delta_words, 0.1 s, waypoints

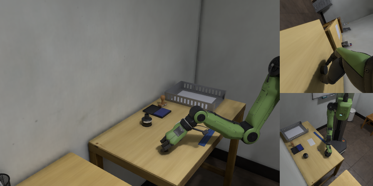R 122 720 1006, -42 83 37, -66 0 -75, 25, tips 15 19 125, 15 75 125, 6 43 74, -10 40 66. Camera 735, 0 40 92, 100 0 0

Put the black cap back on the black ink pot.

R right 0 tipnear 1 close 4t500505500i500496500r500500501
